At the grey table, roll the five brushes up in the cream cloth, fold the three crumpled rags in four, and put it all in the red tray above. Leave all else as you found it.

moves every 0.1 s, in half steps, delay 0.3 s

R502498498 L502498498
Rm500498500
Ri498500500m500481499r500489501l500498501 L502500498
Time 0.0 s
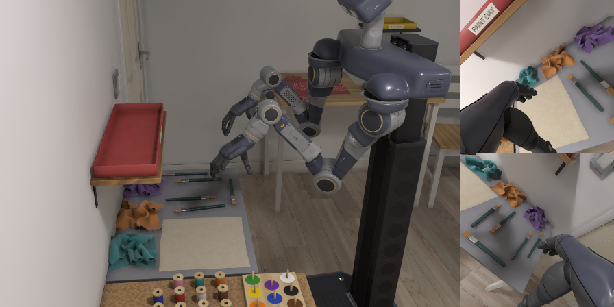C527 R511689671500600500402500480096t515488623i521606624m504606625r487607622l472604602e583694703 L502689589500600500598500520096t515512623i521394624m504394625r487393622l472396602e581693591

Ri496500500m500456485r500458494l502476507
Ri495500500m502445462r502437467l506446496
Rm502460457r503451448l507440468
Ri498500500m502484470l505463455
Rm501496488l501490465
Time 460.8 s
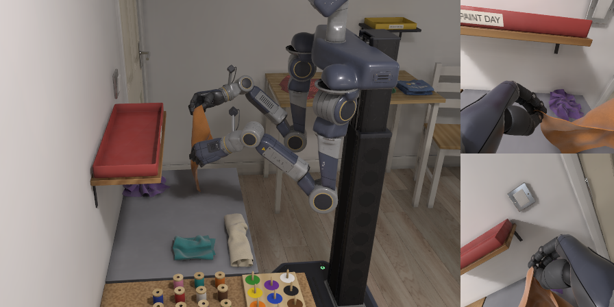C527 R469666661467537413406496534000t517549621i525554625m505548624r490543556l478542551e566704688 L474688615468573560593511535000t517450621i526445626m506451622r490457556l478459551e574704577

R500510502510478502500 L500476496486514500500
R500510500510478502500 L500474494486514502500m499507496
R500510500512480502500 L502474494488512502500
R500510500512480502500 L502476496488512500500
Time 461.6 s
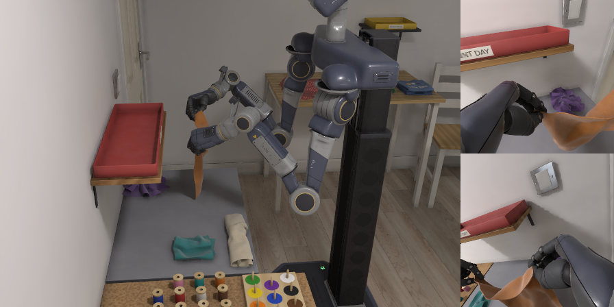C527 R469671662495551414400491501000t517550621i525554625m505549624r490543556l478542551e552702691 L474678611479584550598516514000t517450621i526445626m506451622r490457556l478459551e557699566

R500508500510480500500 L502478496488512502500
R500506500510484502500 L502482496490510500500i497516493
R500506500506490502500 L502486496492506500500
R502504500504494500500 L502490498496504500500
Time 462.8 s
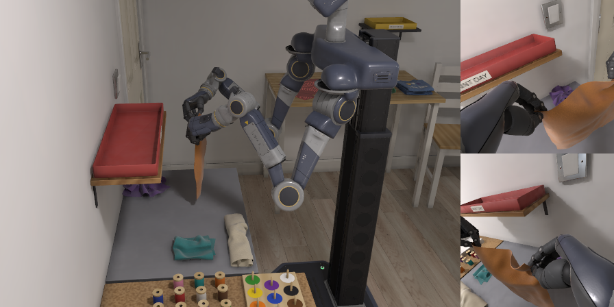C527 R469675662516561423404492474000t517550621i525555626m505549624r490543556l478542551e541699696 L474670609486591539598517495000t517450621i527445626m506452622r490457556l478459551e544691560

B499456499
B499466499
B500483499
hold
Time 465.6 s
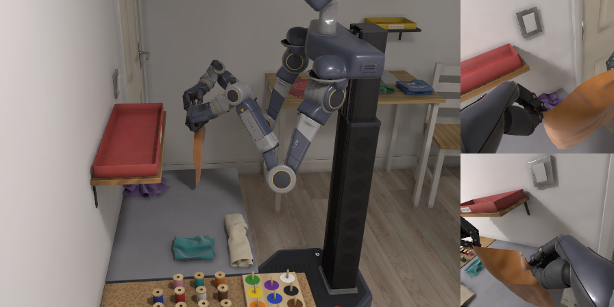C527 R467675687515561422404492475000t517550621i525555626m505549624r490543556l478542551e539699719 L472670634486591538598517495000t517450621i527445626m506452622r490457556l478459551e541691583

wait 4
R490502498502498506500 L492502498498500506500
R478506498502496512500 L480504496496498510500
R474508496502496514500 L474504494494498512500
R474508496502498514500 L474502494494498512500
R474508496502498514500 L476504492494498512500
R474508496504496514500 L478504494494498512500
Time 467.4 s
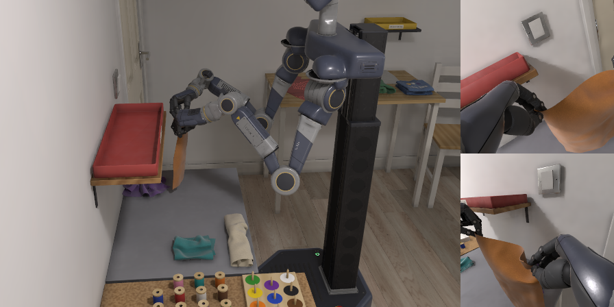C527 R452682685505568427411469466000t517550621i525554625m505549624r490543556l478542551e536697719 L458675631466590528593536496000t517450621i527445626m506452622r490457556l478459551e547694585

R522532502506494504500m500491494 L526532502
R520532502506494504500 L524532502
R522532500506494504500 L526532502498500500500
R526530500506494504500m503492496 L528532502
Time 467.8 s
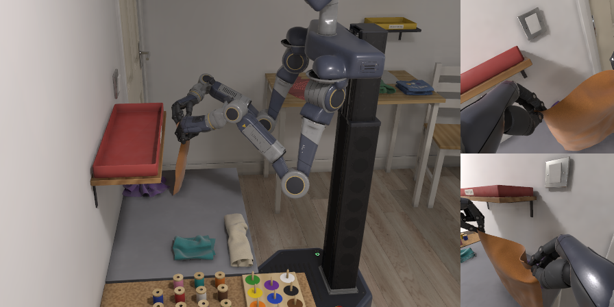C527 R456690686505571430414467460000t517550621i525554625m504548623r490543556l478542551e540699719 L462682631465589528592538495000t517450621i527445626m506452622r490457556l478459551e556699590

R528528500506494504500 L530532502498498500500
R528528502506494504500m501492495 L530530502498498500500
R526530502506494504500i494484494m497490494 L530530502496498500500
R526530502506494504500 L530530504
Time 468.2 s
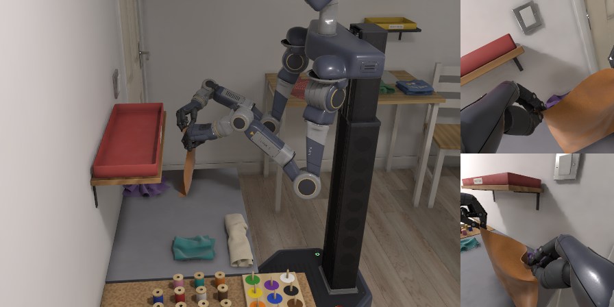C527 R460696686506574433417467456000t518551621i525554625m506549624r490543556l478542551e544701718 L467688632465590527592538495000t517450621i527445626m506452622r490457556l478459551e565702595

R528530500506494504500t500517491 L530532504498500500500
R526528500506494504500i496482492 L528530502498500500500
R516516500 L520516500
R506504500500498502500t499518491 L508504500
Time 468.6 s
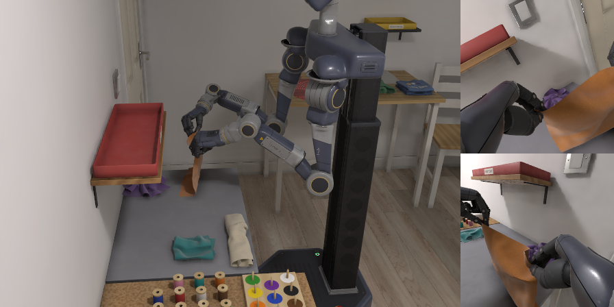C527 R466704687507577437420466450000t519550621i524557627m508548624r490543556l478542551e551702717 L474696633464590525592538495000t517450621i527445626m506452622r490457556l478459551e580704607

Ri494484493
hold
hold
Ri494483493
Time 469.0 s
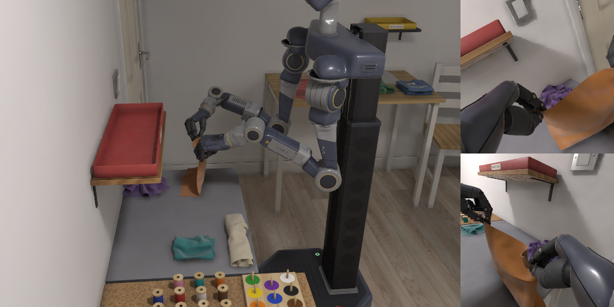C527 R468706687507578438422466448000t519550621i527555626m508548624r490543556l478542551e553703716 L476698633464590524592538495000t517450621i527445626m506452622r490457556l478459551e584703611

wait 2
Rm497490494
hold
Rt499519490
hold
R508504500502500500500 L508506500
R518516500504496502500 L520518500498498500500
R526526500504494504500 L530528502
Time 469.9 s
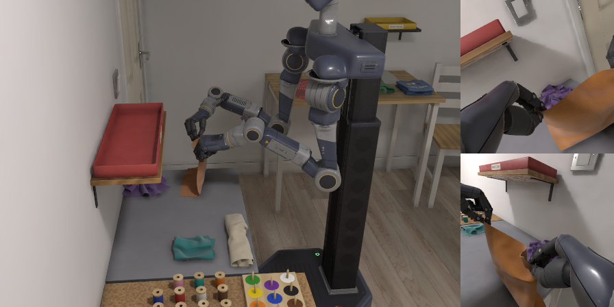C527 R468706687507578438422466448000t519550621i527555626m508548624r490543556l478542551e553703716 L476698633464590524592538495000t517450621i527445626m506452622r490457556l478459551e584703611

R530528502504494506500 L532530504498500502500e554482558
R530528502504496506500 L532530502e554478554
R530528502504496504500 L532530502498500502500e552474544
R528528502504494504500 L534532504
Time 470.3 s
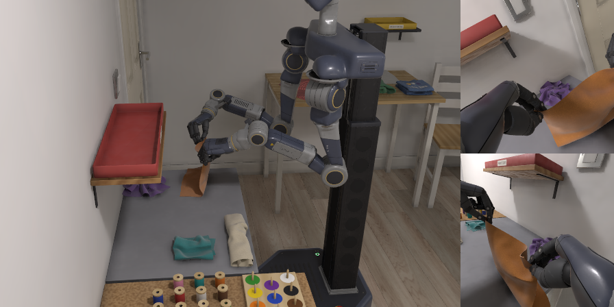C527 R472710687507580440424466445000t519550621i527555626m508548624r490543556l478542551e556703716 L480703633464590523592538496000t517450621i527445626m506452622r490457556l478459551e591702617

R530528502502494504500 L534532502498500502500
R530530502502494504500 L534532502e548478506
R530530502504494506500 L534532502498500502500e546480494
R530528500504494506500 L534532502e542478496
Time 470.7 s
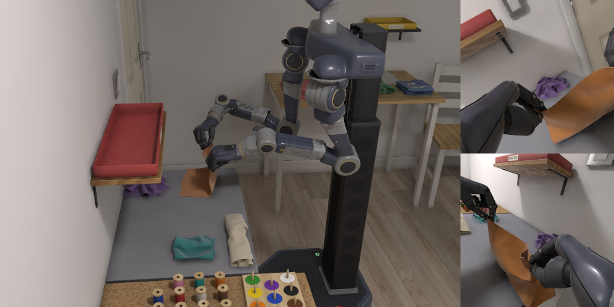C527 R479718688506582443428464441000t519550621i527555626m508548624r490543556l478542551e564704714 L488711634463590522592539495000t517450621i527445626m506452622r490457556l478459551e605695629

R530526500502494504500 L532530502498500502500e540476500
R526524502502496504500 L530528502e536476496
R524522502502496504500 L530528502498502502500e534478490
R524518502502496504500 L530528502498502504500e532480486
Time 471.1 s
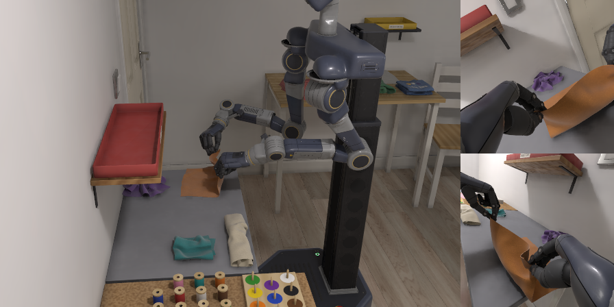C527 R484723688505583444431463438000t519550621i528555626m508548624r490543556l478542551e568704712 L494717634462590521591540495000t517450621i527445626m506452622r490457556l478459551e613691628

R524516502502496504500 L528526502e530484480
R522514502502496504500 L528524502500500504500e528484476
R520514502502496504500 L528524502e526484472
R520514502502496506500 L526524500498500504500
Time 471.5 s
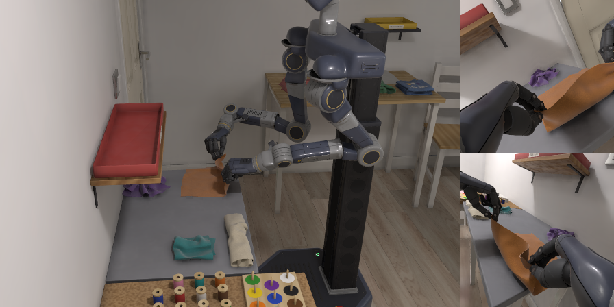C527 R489728689504584445434461435000t519550621i528555626m508548624r490543556l478542551e573704711 L500723635460589520590542493000t517450621i527446626m506452622r490457556l478459551e621686626

R520514500502496506500 L526524500
R518510500502496504500 L524520502500500502500
R516508502502496504500 L520516502500500502500
R516506502 L520514502498500502500
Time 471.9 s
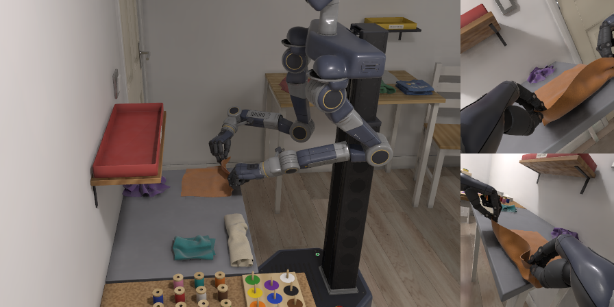C527 R494732689502585447438460433000t519550621i528555626m508548624r490543556l478542551e577703709 L507729635457588519589545493000t517450621i527446626m506452622r490457556l478459551e627682618

R514504502500498502500 L518512502
R512504502500498504500 L516512502498498502500
R512504502500498504500 L516510502
R510504500 L514508502
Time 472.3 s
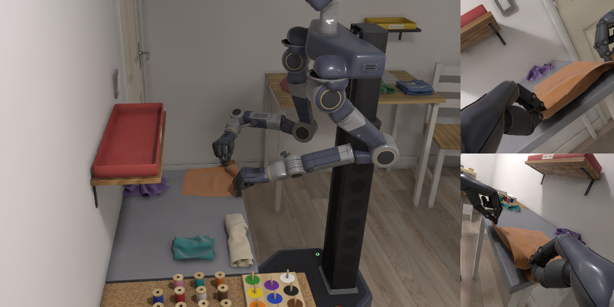C527 R497733690502585448440459431000t519550621i528555626m508548624r490543556l478542551e579703708 L511732636456588519588546492000t517450621i527446626m506452622r490457556l478459551e630680613

R506502500
hold
hold
hold
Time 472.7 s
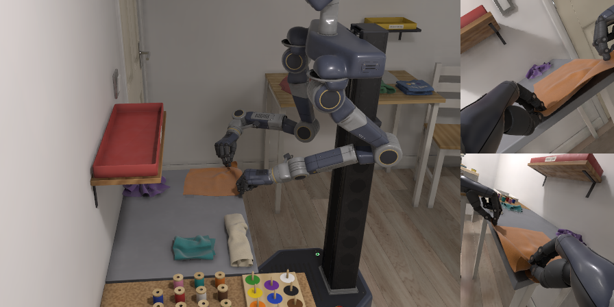C527 R499734690501585447442458431000t519550621i528555626m508548624r490543556l478542551e581702707 L513734636455588518588547493000t517450621i527445626m506452622r490457556l478459551e632679611

hold
hold
R498500500 L500500500
hold
L500500500
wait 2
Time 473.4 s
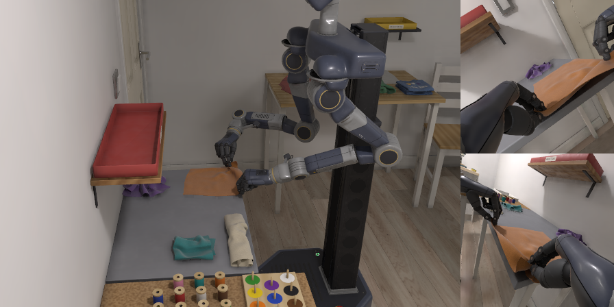C527 R499734690501585447442458431000t519550621i528555626m508548624r490543556l478542551e580702707 L513734636455588518588547493000t517450621i527445626m506452622r490457556l478459551e631679611

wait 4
R502500498 L504500498
R502500496 L508500496
R502498494 L510500496
R502498494 L510500496500500498500
R500498494 L510500496
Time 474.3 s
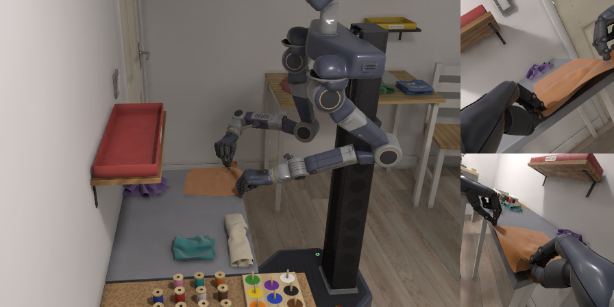C527 R499734690501585447442458431000t519550621i528555626m508548624r490543556l478542551e581702707 L513734636455588518588547493000t517450621i527445626m506452622r490457556l478459551e631679611

R500498494 L510500496500500498500
L510500498500500498500
R502500496 L510500498
R500500494 L510500496498500498500
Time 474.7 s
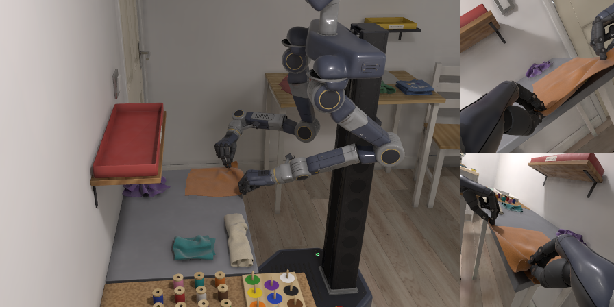C527 R499734689501585447442458431000t519550621i528555626m508548624r490543556l478542551e581702707 L515734635456588518589546493000t517450621i527445626m506452622r490457556l478459551e633677609

R500498494t499518490 L510500496
Rt498511495i494488495m498494496r500499502l500500501
Rt497497500i495496497m499502499r500498506l501498503
Rt496487503i497501499m500508501r500497506l501498507
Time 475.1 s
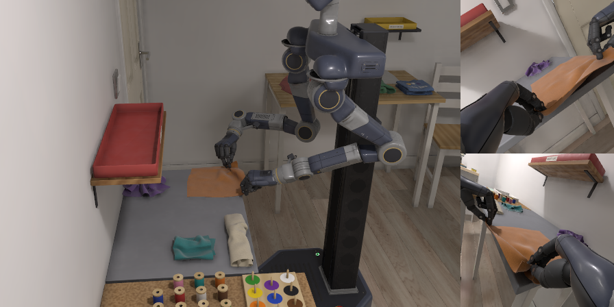C527 R499734687501585447442458431000t519550621i528555626m508548624r490543556l478542551e582702707 L517735634458589517589544492000t517450621i527445626m506452622r490457556l478459551e634676609

Rt496485503i498502499m499510502r500499507
Rt496486503i498500499m499510502l500499504
Rt497489502i499503500m499508501r500501503l500500502
Rt499494501i500503500m500503500r500500502
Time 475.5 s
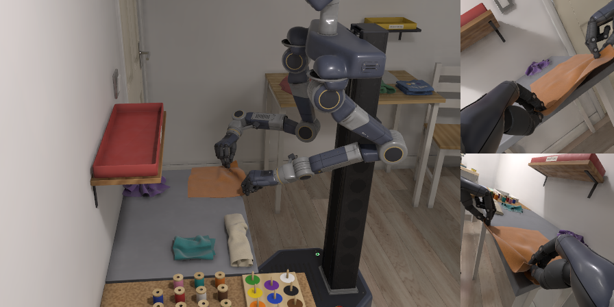C527 R499734687501585447442458431000t518544623i525557626m507552624r490540562l479539556e582702707 L518735634458589517589544492000t517450621i527445626m506452622r490457556l478459551e634676609

R502498500t499492500i500505500m501503500l500500501
Rt499491500i500504500
Rt499491500m500502500
R500500502t499493501
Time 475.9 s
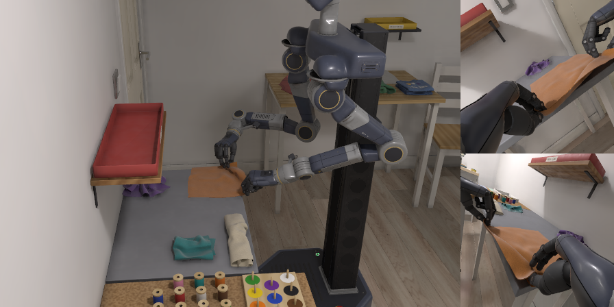C527 R499734687501585447442458431010t515535624i523559625m506561625r490540566l479539559e582702707 L518735634458589517589544492000t517450621i527445626m506452622r490457556l478459551e634676609

Rt499490501i500504500m500503500
Rm500503500
R502500502t499490501i500504500m500504500
R506496508502506502500t499490501
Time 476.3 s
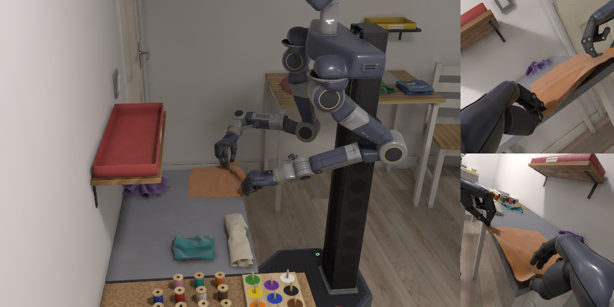C527 R499733687501585447442458431018t515530623i523563625m506563625r490540566l479539560e582702707 L518735634458589517589544492000t517450621i527445626m506452622r490457556l478459551e634676609

R510492516504510504500t499490501i500502500m500503500
R510488518504512506500t498492501
R510486518504514506500t499498500i500502500m500502500
R510488518504514506500t500504500
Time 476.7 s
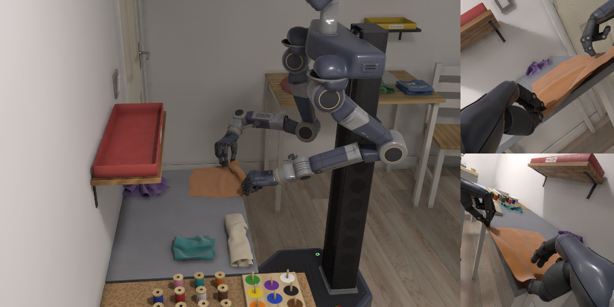C527 R499733688499585448441458431028t515524624i523567625m506567625r490540566l479539560e583702707 L518735634458589517589544492000t517450621i527445626m506452622r490457556l478459551e634676609

R510488516504514506500i500503500m500502500
R510488516502514506500t501504500i500502500
R508488516502512504500
R506492510502506502500
